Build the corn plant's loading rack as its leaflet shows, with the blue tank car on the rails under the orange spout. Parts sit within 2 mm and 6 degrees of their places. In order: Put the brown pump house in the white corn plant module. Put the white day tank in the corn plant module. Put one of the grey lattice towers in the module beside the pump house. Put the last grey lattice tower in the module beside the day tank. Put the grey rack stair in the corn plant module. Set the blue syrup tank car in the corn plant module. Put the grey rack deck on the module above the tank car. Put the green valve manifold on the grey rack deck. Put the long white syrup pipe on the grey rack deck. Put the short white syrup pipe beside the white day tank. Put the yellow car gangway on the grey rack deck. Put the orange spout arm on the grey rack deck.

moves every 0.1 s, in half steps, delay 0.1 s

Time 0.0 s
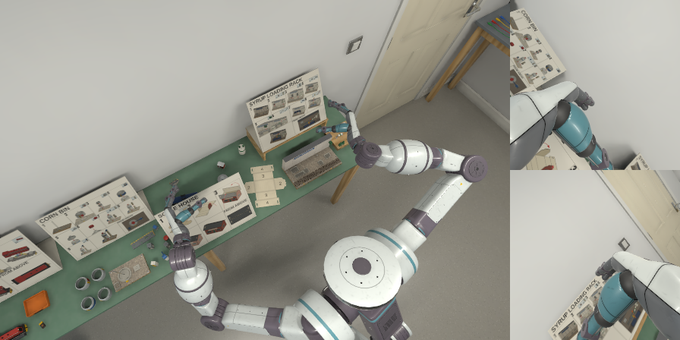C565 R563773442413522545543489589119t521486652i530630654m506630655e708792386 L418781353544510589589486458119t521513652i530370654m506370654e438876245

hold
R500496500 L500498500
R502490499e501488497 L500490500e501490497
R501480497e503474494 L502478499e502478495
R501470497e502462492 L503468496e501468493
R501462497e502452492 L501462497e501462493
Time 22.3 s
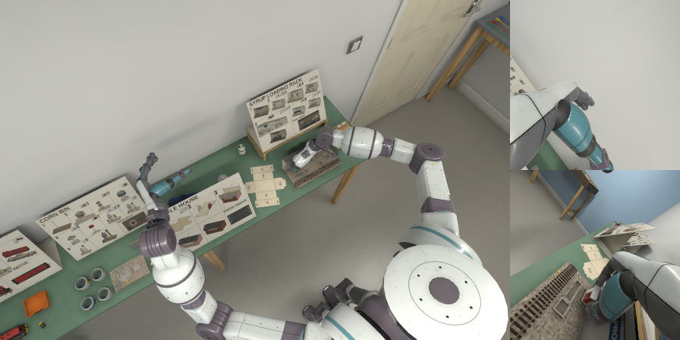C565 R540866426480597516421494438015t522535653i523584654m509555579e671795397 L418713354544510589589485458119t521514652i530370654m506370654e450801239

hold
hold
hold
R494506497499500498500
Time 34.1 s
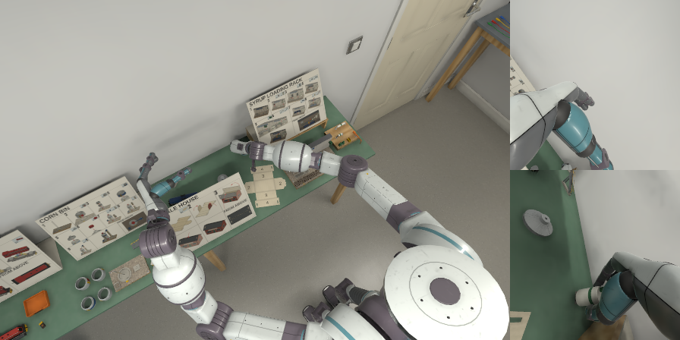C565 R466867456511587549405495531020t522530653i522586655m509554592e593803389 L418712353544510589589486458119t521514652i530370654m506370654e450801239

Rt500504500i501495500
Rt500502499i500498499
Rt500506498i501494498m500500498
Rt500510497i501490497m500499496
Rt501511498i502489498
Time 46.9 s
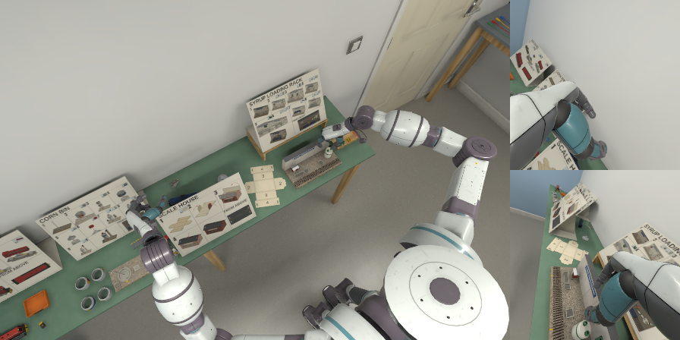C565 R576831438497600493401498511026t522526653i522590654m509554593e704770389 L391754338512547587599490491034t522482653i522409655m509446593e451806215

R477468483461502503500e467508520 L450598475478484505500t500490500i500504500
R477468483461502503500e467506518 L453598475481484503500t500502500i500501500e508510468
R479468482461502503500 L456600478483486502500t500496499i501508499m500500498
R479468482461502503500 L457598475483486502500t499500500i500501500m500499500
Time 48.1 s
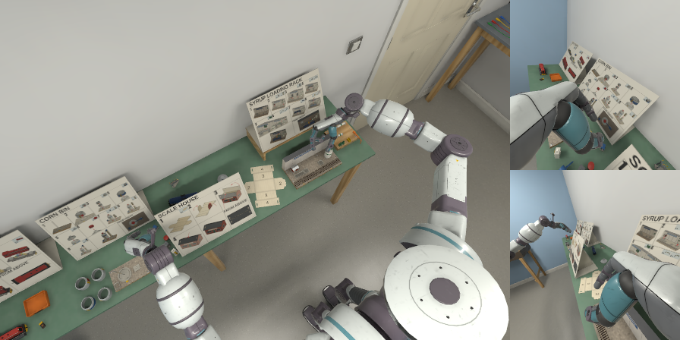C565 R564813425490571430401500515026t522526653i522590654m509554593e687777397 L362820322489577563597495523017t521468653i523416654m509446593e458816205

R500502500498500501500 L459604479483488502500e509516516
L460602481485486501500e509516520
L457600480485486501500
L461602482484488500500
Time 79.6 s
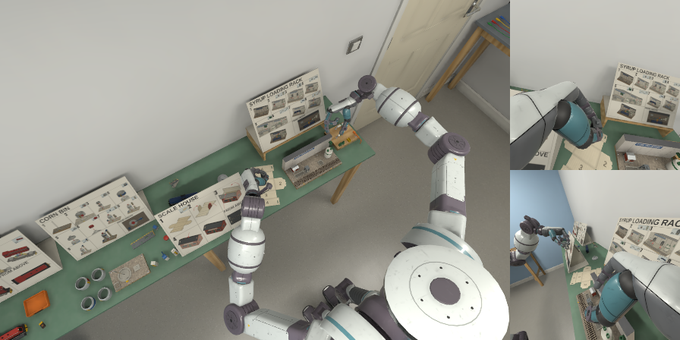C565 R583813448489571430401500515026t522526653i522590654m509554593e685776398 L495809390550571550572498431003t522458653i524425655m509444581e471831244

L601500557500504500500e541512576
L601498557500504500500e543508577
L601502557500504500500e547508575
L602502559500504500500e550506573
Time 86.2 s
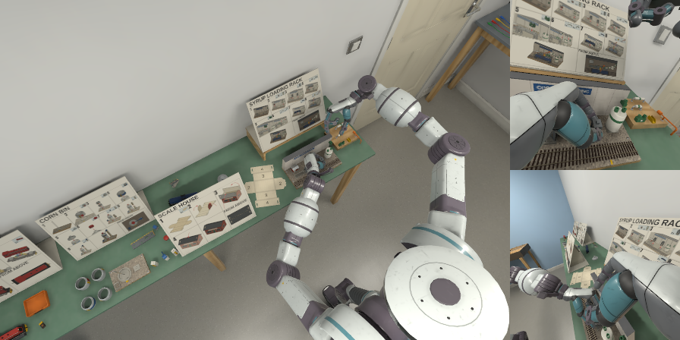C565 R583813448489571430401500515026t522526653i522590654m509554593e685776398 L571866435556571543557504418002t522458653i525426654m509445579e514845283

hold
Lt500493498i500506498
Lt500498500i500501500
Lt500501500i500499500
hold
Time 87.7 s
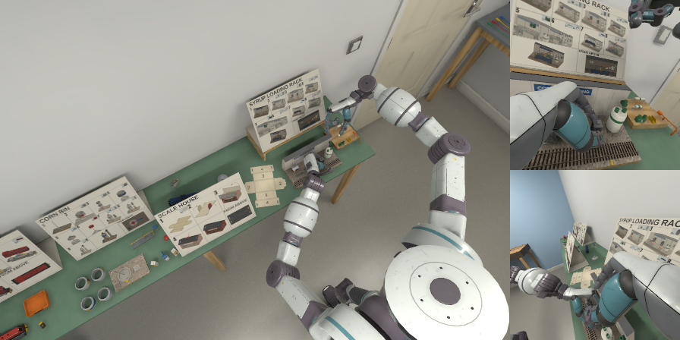C565 R583813448489571430401500515026t522526653i522590654m509554593e685776398 L570865434556571543558504418012t522465653i523419654m509446589e513845282

L471470479m500500503
L466478480
L470488482m500499502
L483496489
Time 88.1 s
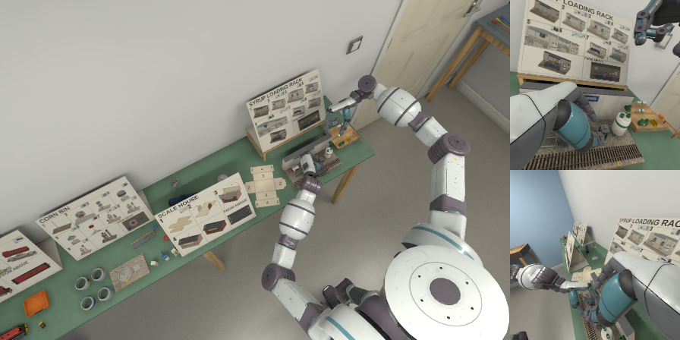C565 R583813448489571430401500515026t522526653i522590654m509554593e685776398 L565860430556571543558505418012t521466653i523419654m509447592e508844279

L495498496
L500500500
hold
hold
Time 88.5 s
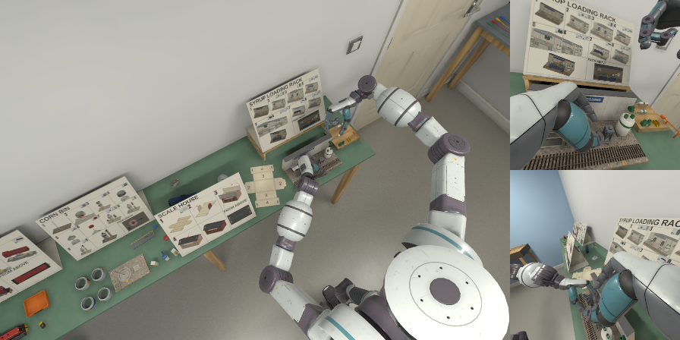C565 R583813448489571430401500515026t522526653i522590654m509554593e685776398 L562859429556571543557504418013t521466653i523419654m509446593e507844277

hold
R489504488504504498500t500502500i500498500 L487490489e482494492
R477510474507508496500t499505500i500496500 L473480476e466492480
R463516456512512496500 L453464459e452492467
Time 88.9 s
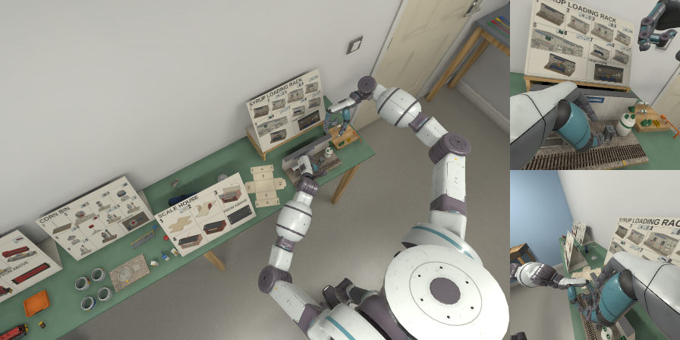C565 R582814447489572431401501517025t522526653i522589655m509554593e685776398 L561858428556571543558504418013t521466653i523419654m509446593e506844277

R450522445515514494500t499504500i500496500 L444456446499498498500e445492457
R442526434518518495500t500504500i500496500 L433448438e436486448
R435526430520520494500i500496500 L429444436e434480445
R436530428521520493500m500500499 L426444435e434478445
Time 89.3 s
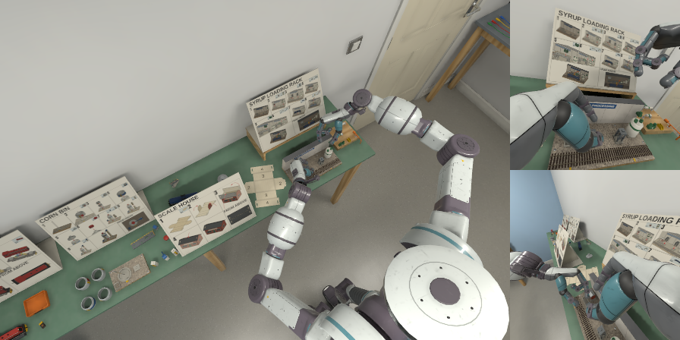C565 R570820434485580442404503529016t521532653i523584655m509554593e694773394 L547847415556570544559504419013t521466653i523419654m509446593e492841265

R434528429520520494500t501500500i500499500m499500500 L428446434497500499500e436476444
R440528435518518495500t500501500i500499500 L428446434497498499500e437472443
R446520443516516496500t501506499i501494499m500500498 L429442436e437466443
R460518456512512496500t500501500i500499500m500500501 L429444436e438464440
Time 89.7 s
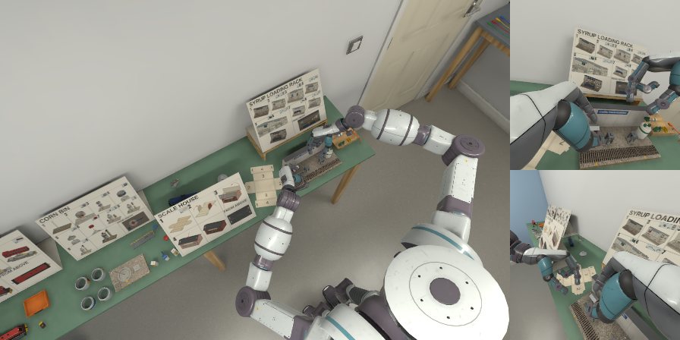C565 R558825423483587454408503540015t522533653i523583655m508554592e696772393 L535837403555571544560504420013t521466653i523419654m509446593e482838256

R472514470508508498500i500501500 L428446434499500498500e442464438
R485504485506504499500 L426444435499498498500e444460437
L427442437
L427444437
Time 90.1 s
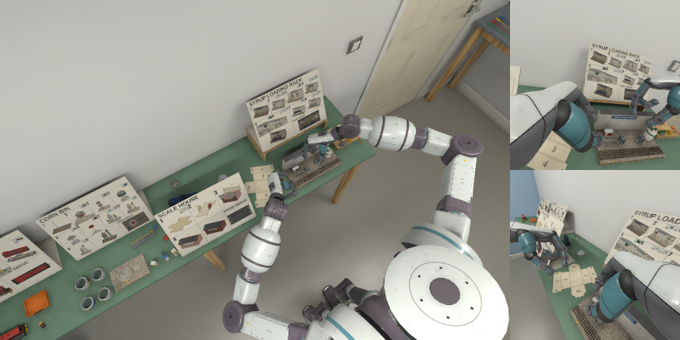C565 R553827418483590460410503544013t522534653i523582655m508554593e695772394 L520826390555570545561503421013t521466653i523419654m509446593e471831243

L428446434497500499500
L426450433
L425456432499498498500e457448421
L421470429
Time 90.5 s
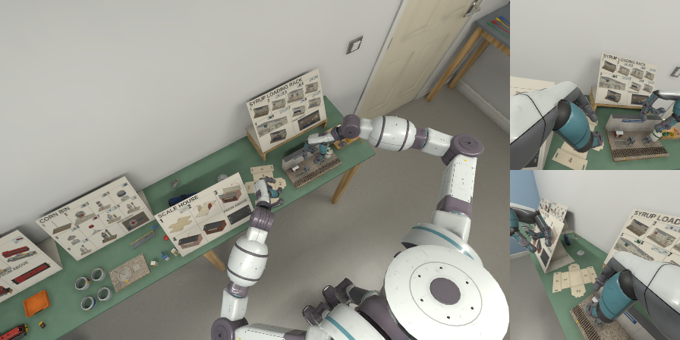C565 R554827418483590460410503544014t522534653i523582655m508554593e695772394 L506815376555571545561503421013t521466653i523419654m509446593e461822230

L419484425
L419504425497498499500
L419520425
L420528427
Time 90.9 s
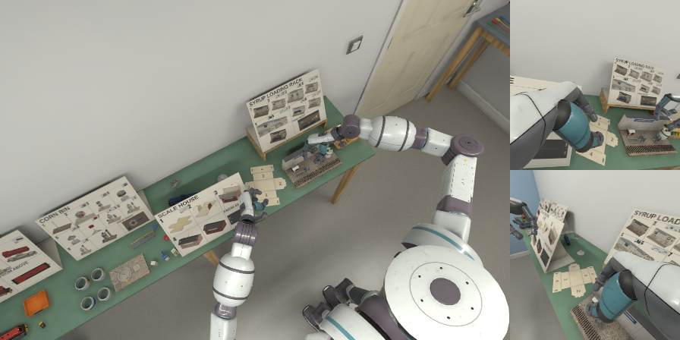C565 R554827418483590460410503544014t522534653i523582655m508554593e695772394 L489813361554571546563502422013t521466653i523419654m509446593e456813210

L420532427499498498500
L421530429e498450403
L421532429e499444410
L421530429500498500500
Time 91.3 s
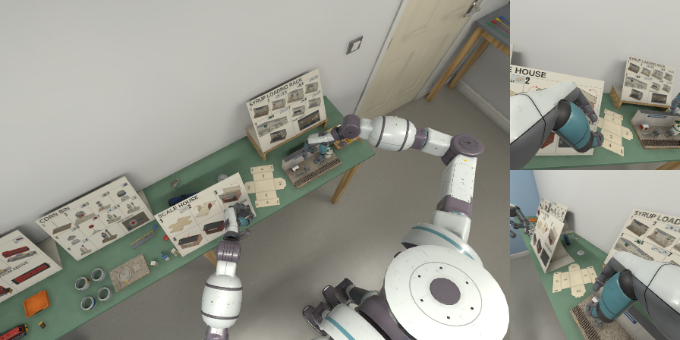C565 R554827418483590460410503544014t522534653i523582655m508554593e695772394 L471820344554571546564501423013t521466653i523419654m509446593e455801185

L420532427
L420532427499498498500
L423532428
L423532428497498499500
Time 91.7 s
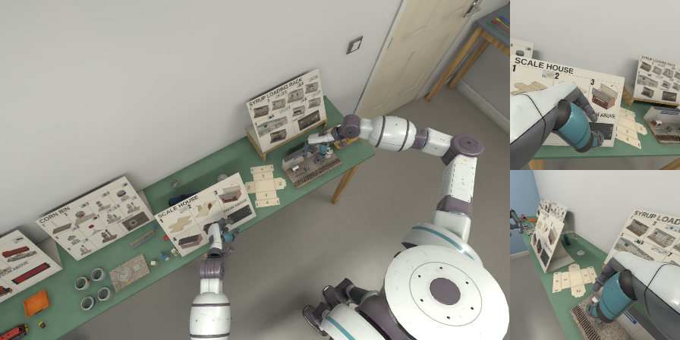C565 R554827418483590460410503544014t522534653i523582655m508554593e695772394 L457826331554570546565501424013t521466653i523419654m509446593e456793173

L421532429
L426530433500498500500
L436528439500498500500
L449520452
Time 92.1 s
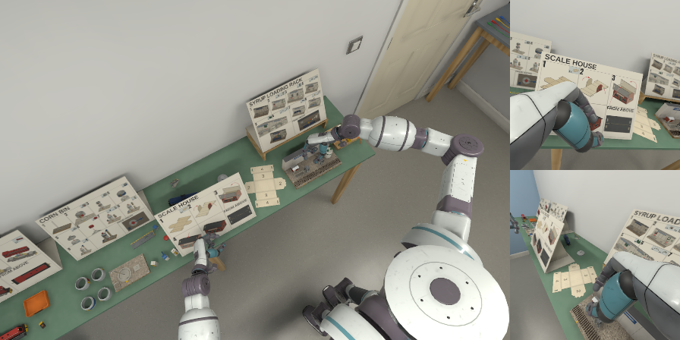C565 R554827418483590460410503544014t522534653i523582655m508554593e695772394 L442832317553571547566501425013t521466653i523419654m509446593e459784162

L464514467
L483508484
hold
hold
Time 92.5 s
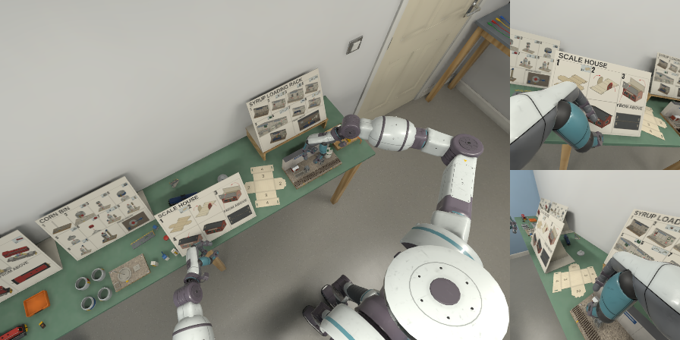C565 R554827418483590460410503544014t522534653i523582655m508554593e695772394 L436834311553571547566501425013t521466653i523419654m509446593e460781158

hold
B505503502
B513507505
B522513509
L490506503499500498500 B531519513
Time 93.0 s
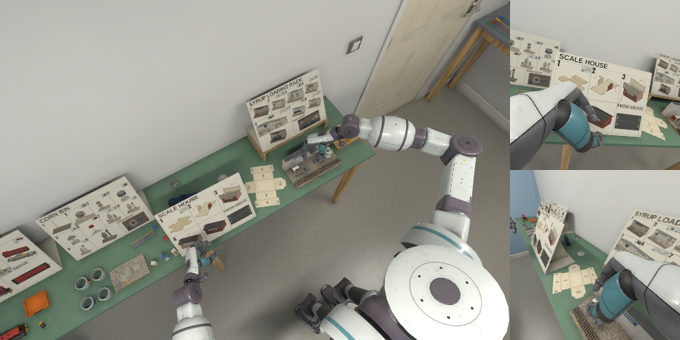C565 R552827418483590460410502544014t522534653i523582655m508554593e692772395 L434833310552571547566501425013t521466653i523419654m509446593e458781158

B540524517
B548528519
B553532522
B557534523
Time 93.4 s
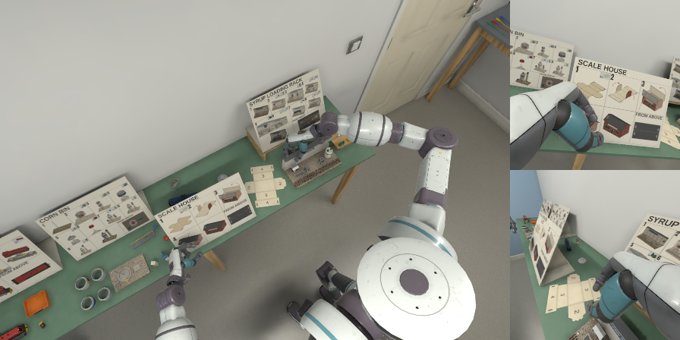C565 R527827421485590459408503540014t522534653i523582655m508554593e668772404 L414834308550571549570500428013t521466653i523419654m509446593e446781157

B559536525
B561537525
B561537526
B560536525
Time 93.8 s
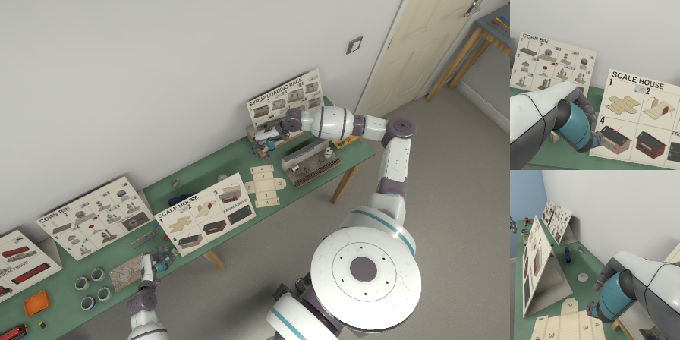C565 R483827424488590458405503533014t522534653i523582655m508554593e621772420 L379834303547571553575500434013t521466653i523419654m509446593e420781154

B556534523
B552531521
B546528519
B539524516
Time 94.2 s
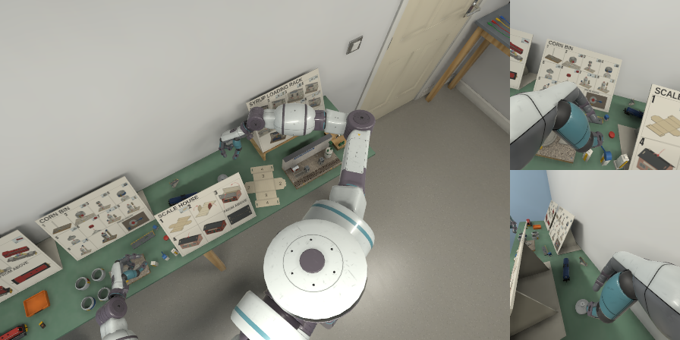C565 R450828424491590457404503527014t522534653i523582655m508554593e593772426 L354835297544571556579500438013t521466653i523419654m509446593e406781151

B531518513
B522512509
B512507505
hold
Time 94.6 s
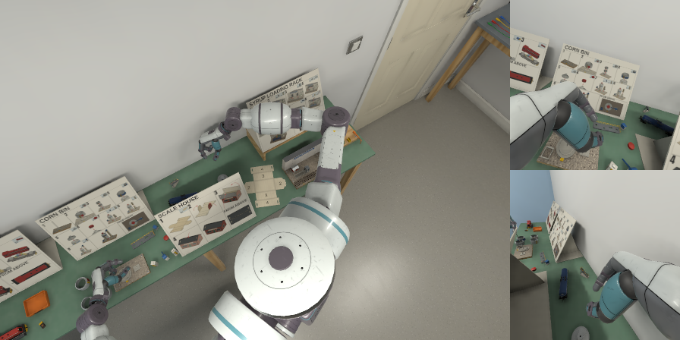C565 R427828423493590457403504523014t522534653i523582655m508554593e570772431 L336835292542571557581500442013t521466653i523419654m509446593e395781149

hold
hold
hold
hold
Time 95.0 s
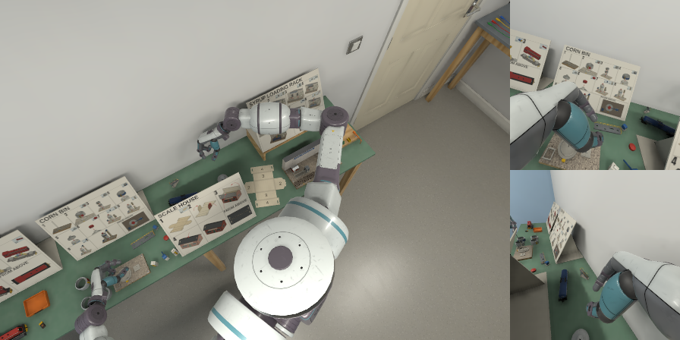C565 R428827423492590457403503523014t522534653i523582655m508554593e570772431 L337834292541571557581500442013t521466653i523419654m509446593e395781148

hold
hold
hold
hold
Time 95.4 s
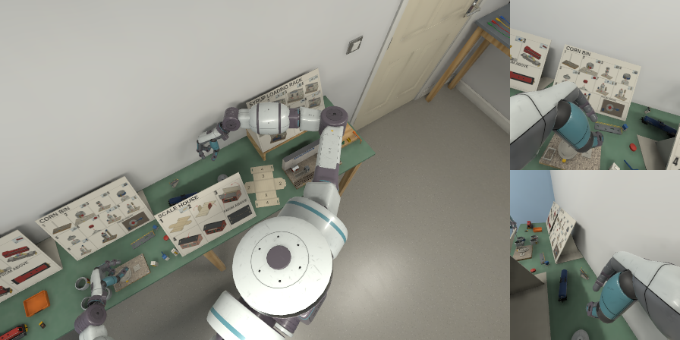C565 R427827423493590457403503523014t522534653i523582655m508554593e570772431 L336834292541571557581500442013t521466653i523419654m509446593e395781149

hold
R484504495502502499500
R465510489506506499500
R443514478511510499500
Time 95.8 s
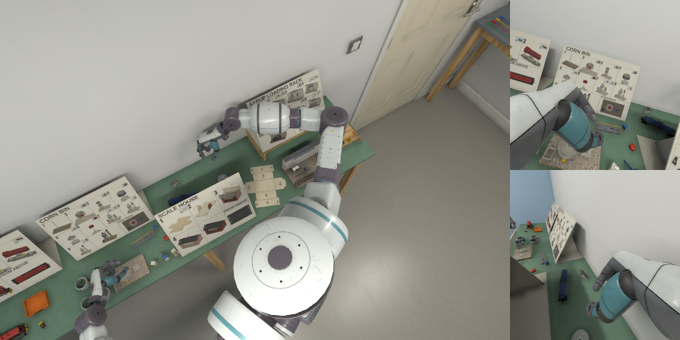C565 R425828422492590458403503524014t522534653i523582655m508554593e568773431 L337834292541571557581500442013t521466653i523419654m509446593e395781149

R428518473512512498500
R416522470515514499500
R410524469517516498500
R407524466519516497500
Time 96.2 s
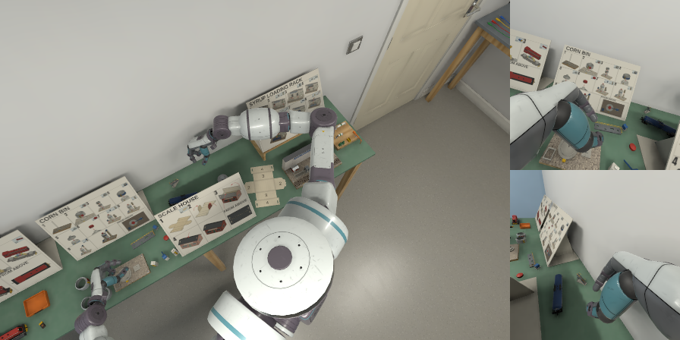C565 R411832417491594467406502533014t522534653i523582655m508554593e553779433 L337834292541571557581500442013t521466653i523419654m509446593e395781149

R404524465520516499500e398526500
R405526467520516499500
R408526468520516499500
R415524469517516498500
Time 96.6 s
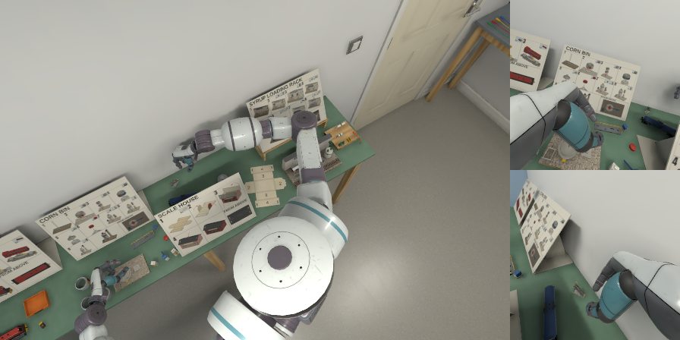C565 R392837412490597480410500543014t522534653i523582655m508554593e532784432 L336834292541571557581500442013t521466653i523419654m509446593e395781149

R424522473515514499500
R441514479513510500500
R461510487509506500500e451508490
R481506494504504500500e475500495
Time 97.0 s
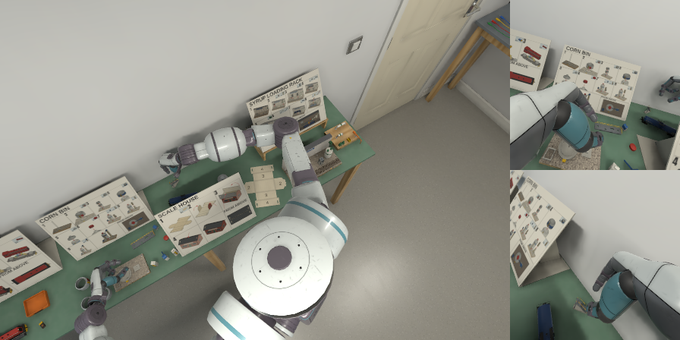C565 R378841407490599489413497550014t522534653i523582655m508554593e519788429 L336834292541571557581500442013t521466653i523419654m509446593e395781149

R494502497503502501500
hold
hold
hold
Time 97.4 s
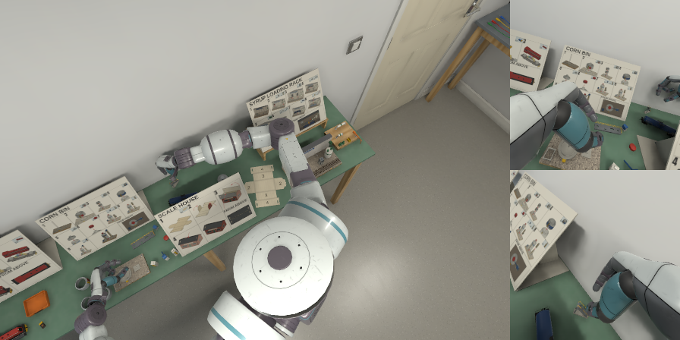C565 R376842406490599492414496551014t522534653i523582655m508554593e516788429 L337834292541571557581500442013t521466653i523419654m509446593e395781149

hold
R497520499
R493540499
R490560499
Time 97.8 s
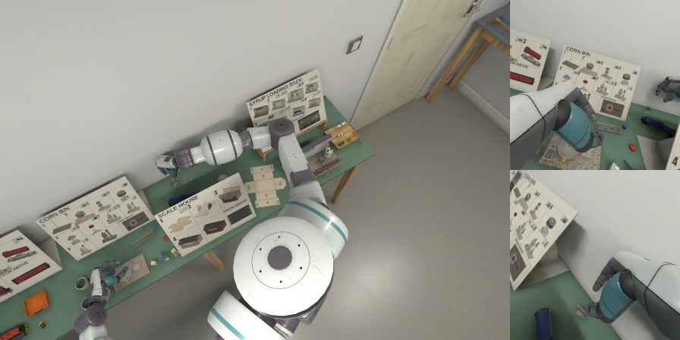C565 R375846406490599492414496551014t522534653i523582655m508554593e515790428 L337834292541571557581500442013t521466653i523419654m509446593e395781149

R488564499
R487566498e489528488
R489564497e490524490
R492552498
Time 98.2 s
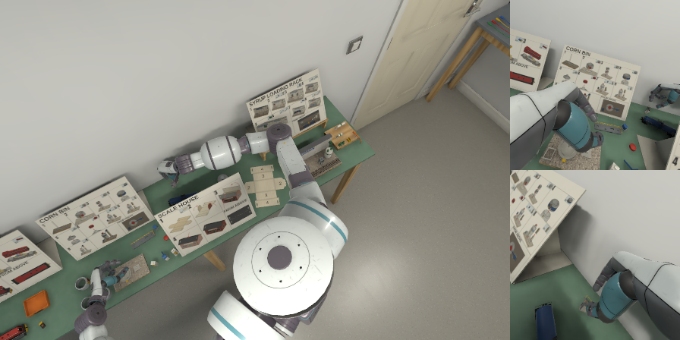C565 R373858406490599491414496551014t522534653i523582655m508554593e514795426 L336834292541571557581500442013t521466653i523419654m509446593e395781149

R495544498
R497534499
R497530499
R500516500
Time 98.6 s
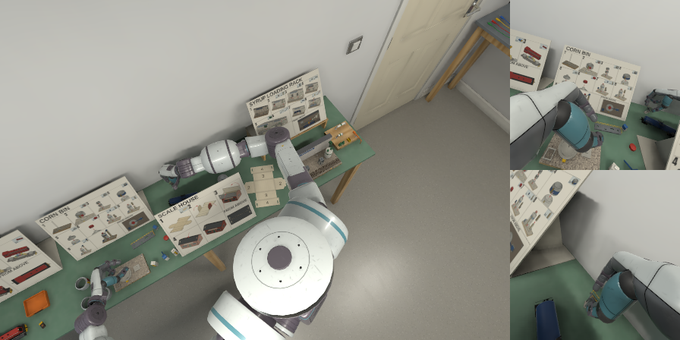C565 R372866406490599492414496551014t522534653i523582655m508554593e512799424 L336834292541571557581500442013t521466653i523419654m509446593e395781148

R500506500
hold
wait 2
Rt500503500i500498500
Rt500504500i500496500
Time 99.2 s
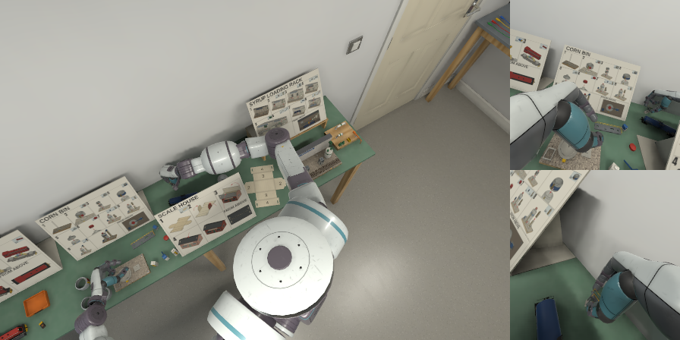C565 R372868406490599492414495551014t522534653i523582655m508554593e512800424 L337834292541571557581500442013t521466653i523419654m509446593e395781148

hold
Rt499504500i500496500
Rt499504500i500496500
hold
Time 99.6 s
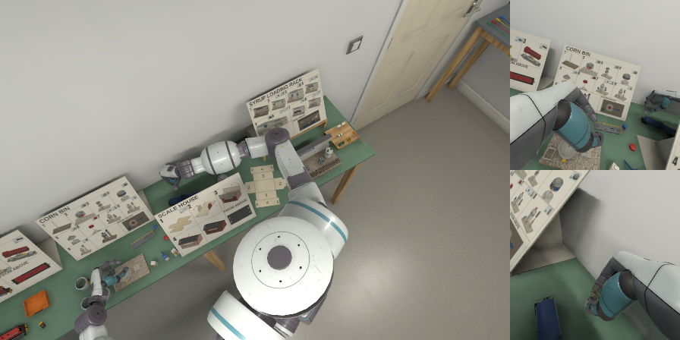C565 R372868406490599492414495551007t521539653i523578655m508554593e512800424 L337834292541571557581500442013t521466653i523419654m509446593e395781149

Rt500504500i500496500
Rt500504500i500496500
Rt500504500i500496500
Rt500501499i500498499m500500499
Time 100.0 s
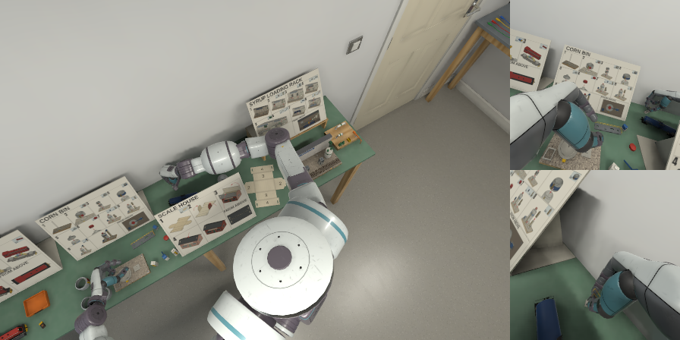C565 R372868406490599492414495551001t521543653i524574655m508554593e512800424 L336834292541571557581500442013t521466653i523419654m509446593e395781149

Rt501505498i501494498m500500497
Rt501510497i501491497m500499496
Rt502511497i502490497m500500496
Rt501511497m500500496
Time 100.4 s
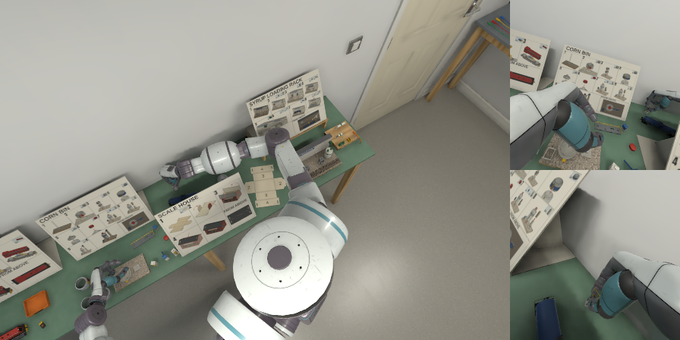C565 R372868406490599492414495551000t521543653i524573654m508554590e512800424 L336834292541571557581500442013t521466653i523419654m509446593e395781149

Rm500500496
Ri501490497m500500496
Rm500500496
R500494500
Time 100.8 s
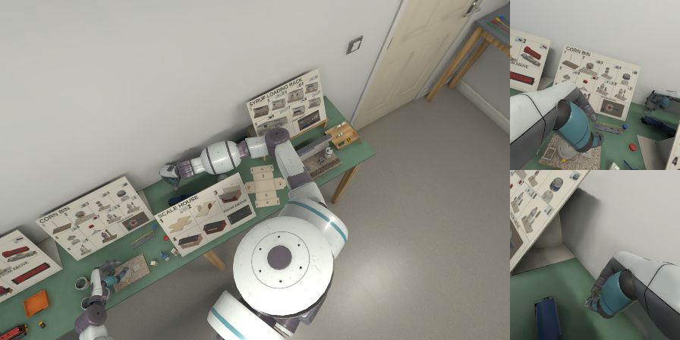C565 R372868406490599492414495551000t521544653i524573655m508554585e512800424 L336834292541571557581500442013t521466653i523419654m509446593e395781148

R500480500m500500496
R502466499
R504462498t502511497m500500497
R508454494m500501498e506476511
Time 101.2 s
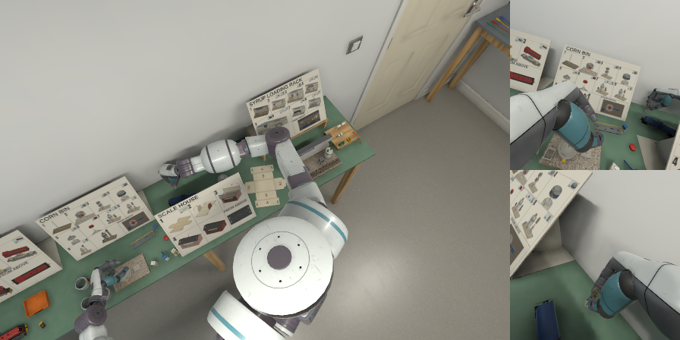C565 R372863405490599492414495551000t521544653i524573655m508554581e513799424 L336834292541571557581500442013t521466653i523419654m509446593e395781148

R514438488e510468515
R521418484e514462517
R526408481e517462518
R528400480e516458517
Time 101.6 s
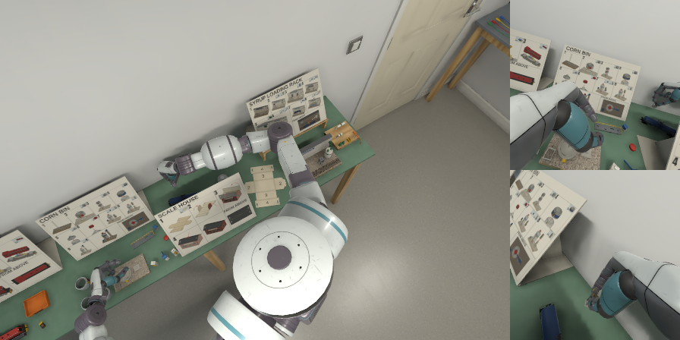C565 R376849403489599492414495551000t521544653i524573655m509555580e515793427 L336834292541571557581500442013t521466653i523419654m509446593e395781149

R528396480e513456516
R528396480e513454516
R529400478e509456516
R530396479e508454514
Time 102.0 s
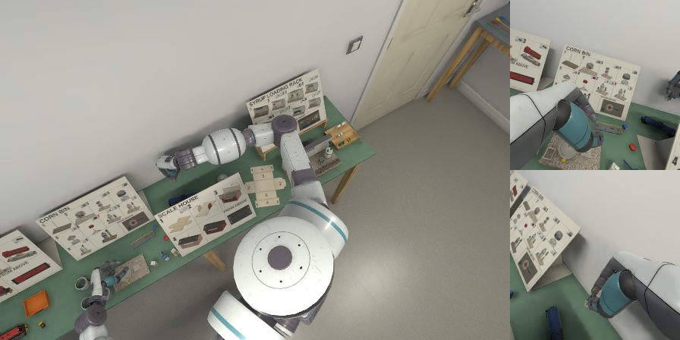C565 R381829399489599492414495551000t521544653i524573655m508555580e518785430 L337834292541571557581500442013t521466653i523419654m509446593e395781149

R528396480t502510497m500501499e506454511
R527394479e503452510
R527396479e500452509
R528404480e499456507
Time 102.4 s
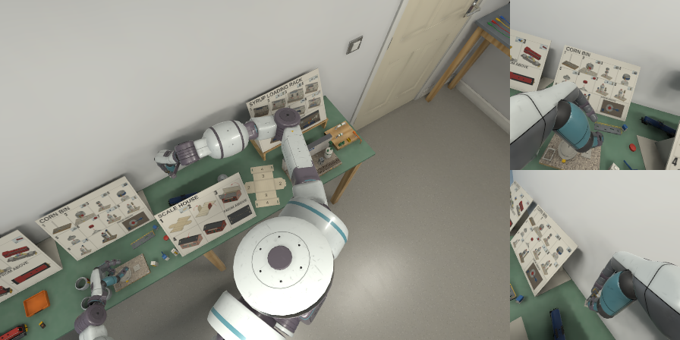C565 R388805394489599492414495551000t521544653i524573655m509556579e520773433 L337834292541571557581500442013t521466653i523419654m509446593e395781149

R525408482e498458505
R522422486e496462505
R515444490
R508466494
